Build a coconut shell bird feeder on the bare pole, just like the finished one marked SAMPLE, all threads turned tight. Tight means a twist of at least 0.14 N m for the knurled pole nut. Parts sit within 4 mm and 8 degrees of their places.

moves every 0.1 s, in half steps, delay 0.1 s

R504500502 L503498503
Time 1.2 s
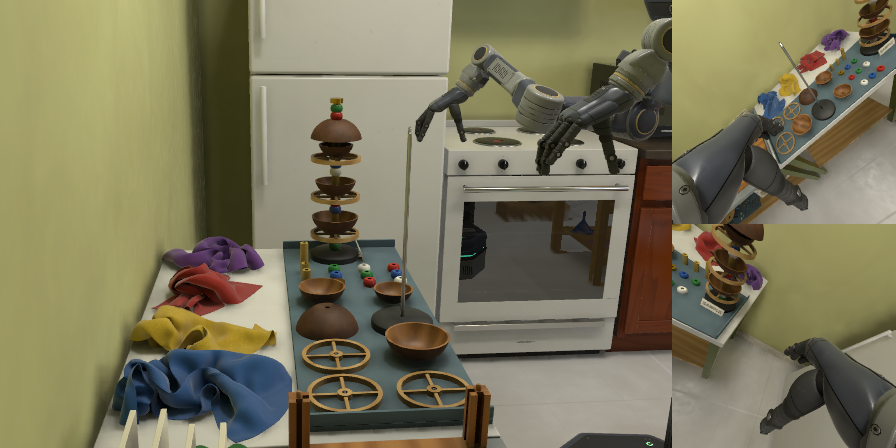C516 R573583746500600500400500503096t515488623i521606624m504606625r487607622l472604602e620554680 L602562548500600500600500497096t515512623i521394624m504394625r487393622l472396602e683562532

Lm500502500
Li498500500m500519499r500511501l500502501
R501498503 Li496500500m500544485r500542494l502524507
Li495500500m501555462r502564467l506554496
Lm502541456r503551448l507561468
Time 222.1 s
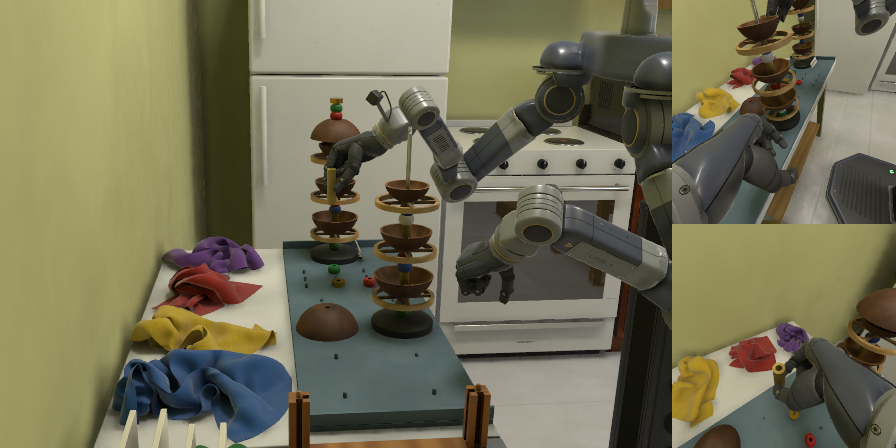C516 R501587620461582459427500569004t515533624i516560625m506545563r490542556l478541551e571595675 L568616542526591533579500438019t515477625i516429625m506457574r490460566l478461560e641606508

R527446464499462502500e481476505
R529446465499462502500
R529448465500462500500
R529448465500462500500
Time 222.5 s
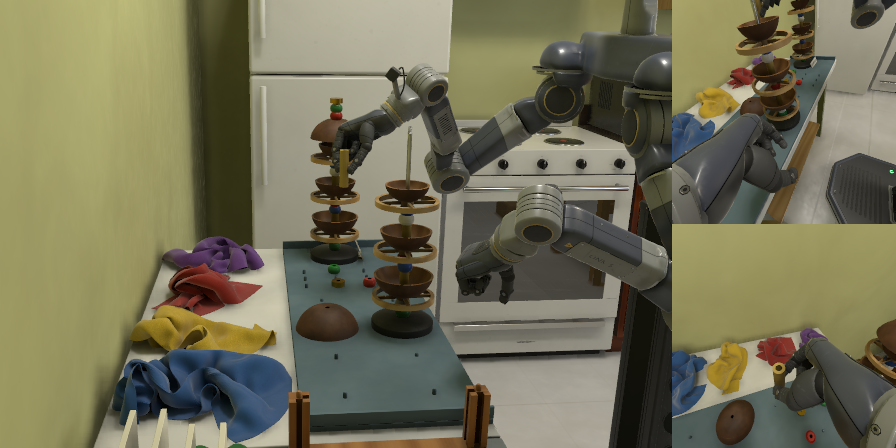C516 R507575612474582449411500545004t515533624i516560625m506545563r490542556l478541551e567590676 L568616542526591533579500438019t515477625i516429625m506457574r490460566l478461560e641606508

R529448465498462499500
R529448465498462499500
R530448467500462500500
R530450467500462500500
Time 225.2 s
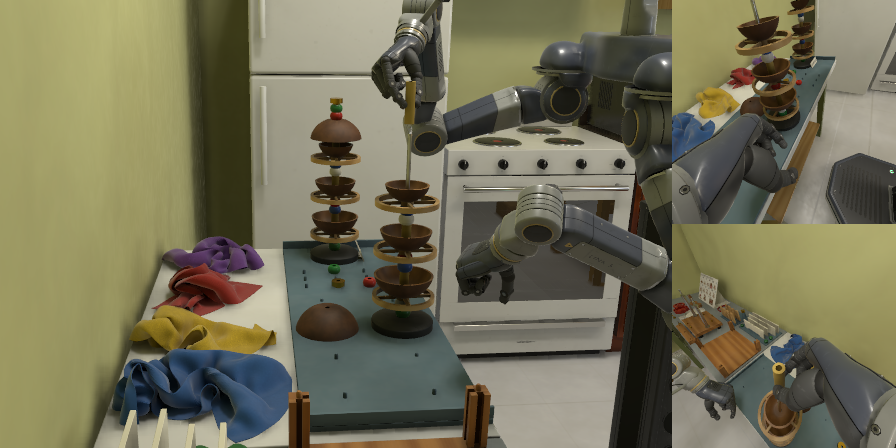C516 R534540581528581449412499452004t515533624i516560625m506545563r490542556l478541551e552565661 L568616542526591533579500438019t515477625i516429625m506457574r490460566l478461560e641606507

R502510501
R504510502
R503508503
hold
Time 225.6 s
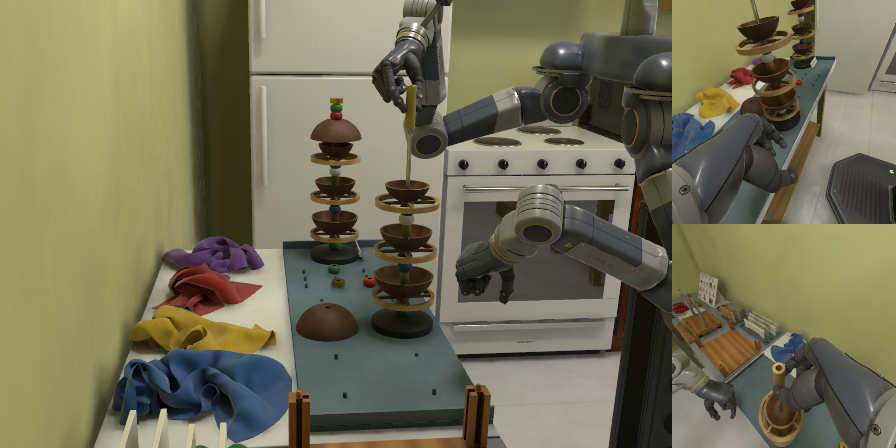C516 R534542580528581449412499452004t515533624i516560625m506545563r490542556l478541551e552567661 L568616542526591533579500438019t515477625i516429625m506457574r490460566l478461560e641606507

hold
hold
R504508502
R504522502
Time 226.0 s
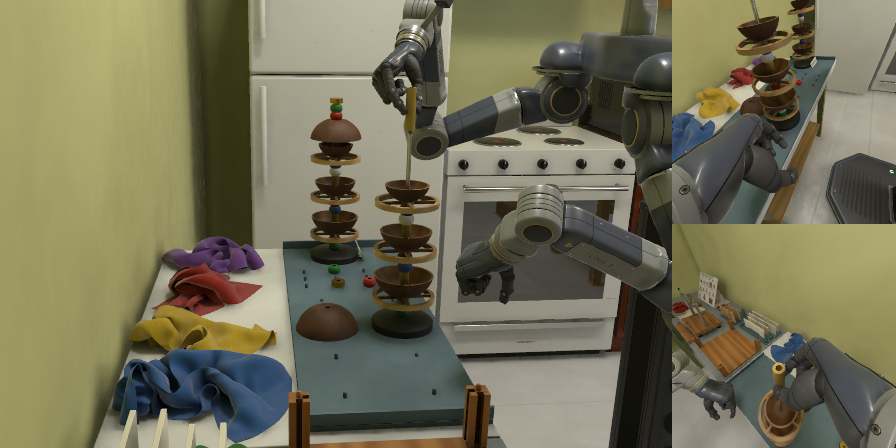C516 R534542580528581449412499452004t515533624i516560625m506545563r490542556l478541551e552567661 L568616542526591533579500438019t515477625i516429625m506457574r490460566l478461560e641606507

R501542503e513536515
R501562503e521550516
R501580503e531566518
R504588502e538570519
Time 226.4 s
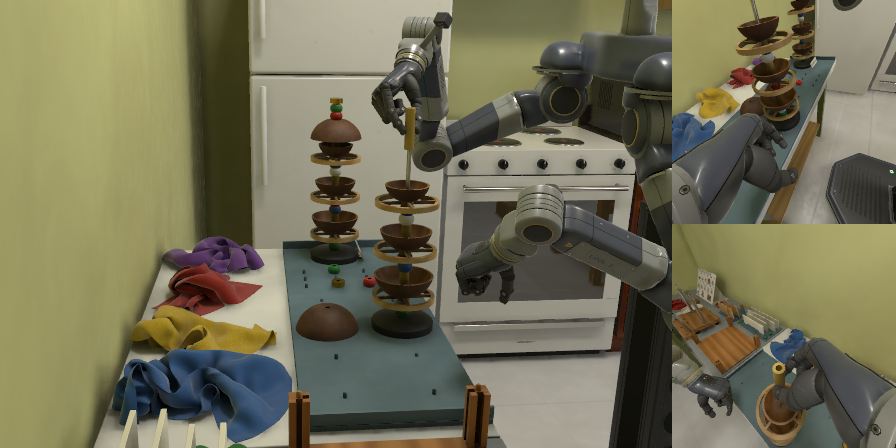C516 R534553580528581449412499452004t515533624i516560625m506545563r490542556l478541551e555574663 L568616542526591533579500438019t515477625i516429625m506457574r490460566l478461560e641606507

R504584502
R502570501
R502550501
R504530502t501508498i501492498
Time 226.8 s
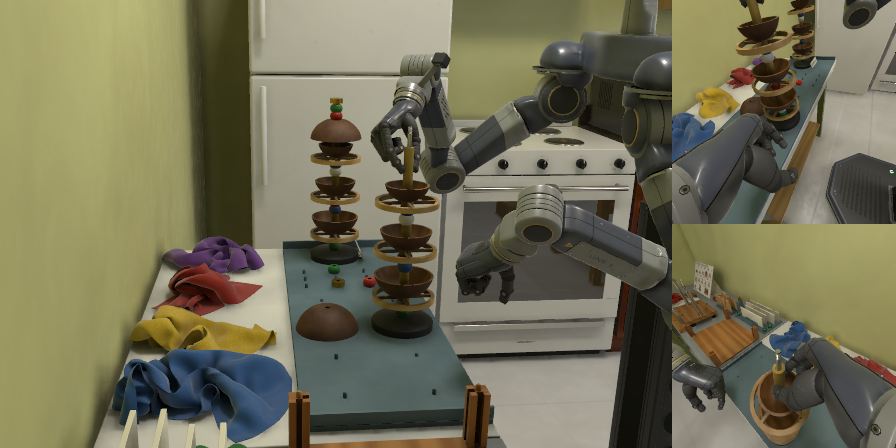C516 R534570580528581448412499452004t515533624i516560625m506545563r490542556l478541551e563588666 L568616542526591533579500438019t515477625i516429625m506457574r490460566l478461560e641606508

R503512503t500503499i500497499
R501502503t500499500i500501500
Rt500498500i500502500
Rt500497500i500503500
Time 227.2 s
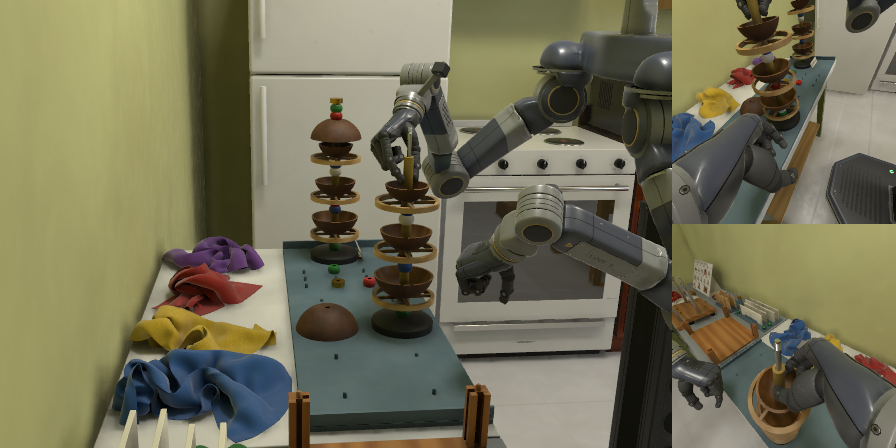C516 R534573580528581449412499452006t515532624i515562626m506545563r490542556l478541551e566591667 L568616542526591533579500438019t515477625i516429625m506457574r490460566l478461560e641606508

Rt500496500i499504500
Rt500496500m500499505r500500503l500499502
Ri500503500m500499504r500499504l501498505
Rm500499508r500500505l500499504
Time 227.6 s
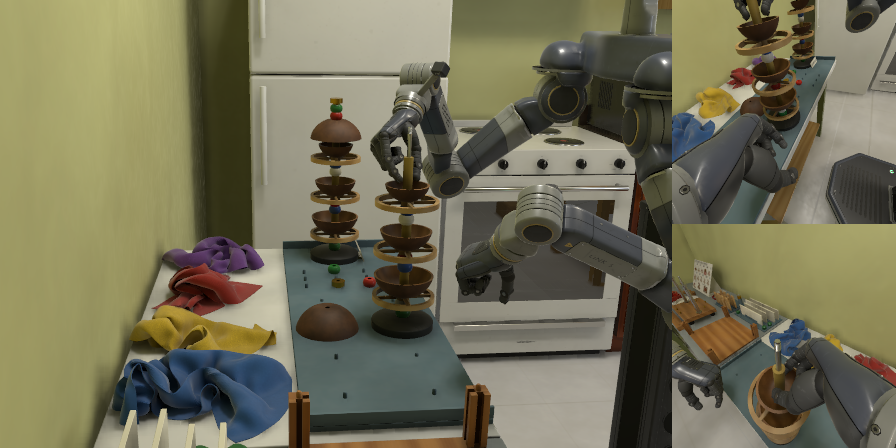C516 R534573580528581449412499452012t515528624i515566626m506544565r490542558l478541552e566591667 L568616542526591533579500438019t515477625i516429625m506457574r490460566l478461560e641606508

Rr500500504
Rm500501504r500500503l500500502
Rm500500502
Rm500500502r500500502
Rm500500502r500500502l501500502
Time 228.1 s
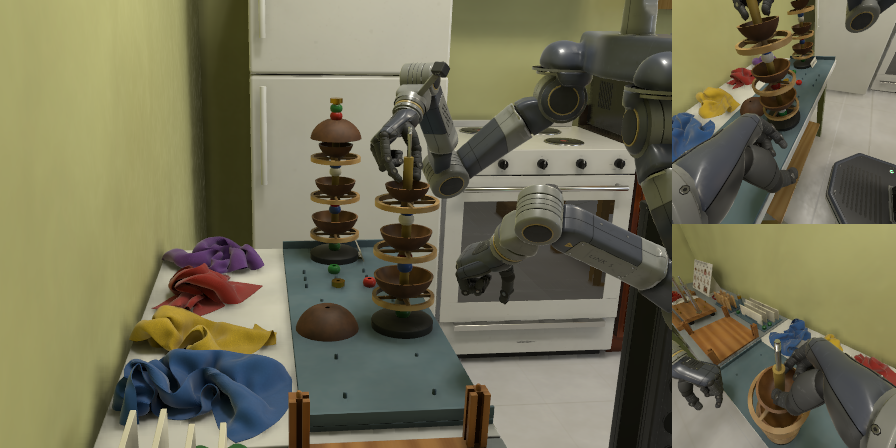C516 R534573580528581449412499452013t515527624i515567626m506543573r490542564l478540557e566591667 L568616542526591533579500438019t515477625i516429625m506457574r490460566l478461560e641606508

Rm500500502
R503498503r500499501
R499490508r500499501l500500501
R494478515t501504500i500495500r500499501
R488468523t501503499i500496499
R478466530t501508498i501492498m500500498r500500498l501500498
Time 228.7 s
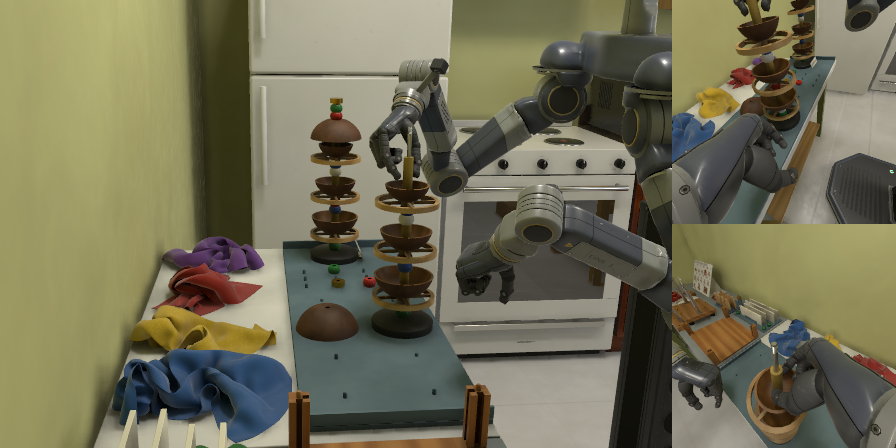C516 R533571582528581449412499452012t515528624i515566626m506543574r490541566l478540559e565590667 L568616542526591533579500438019t515477625i516429625m506457574r490460566l478461560e641606508

R456486526500496500500t500499500i500498500m500501500r500499500l501499500
R435512517502494501500t500503500i500496500m500500499
R423538505502494501500t500505499i500493498m500500497r500500498l500500498
R423558497502494501500t500499501i499500500m500500501r500500501l500500501
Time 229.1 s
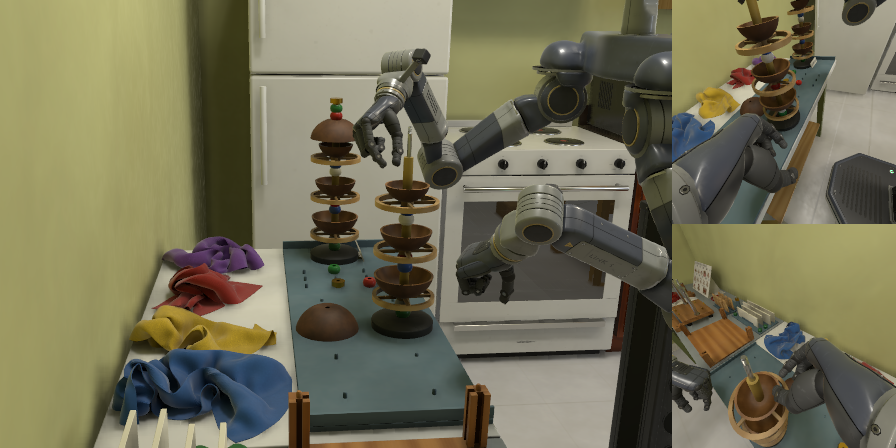C516 R524568587529582450413500450006t515531624i516561625m507544573r490540565l479539559e562586668 L568616542526591533579500438019t515477625i516429625m506457574r490460566l478461560e641606508

R431576487502494501500t499498501i499504501e502506490
R442584479501494503500r500500502e502508486
R450588474501496503500
R459592469503496503500
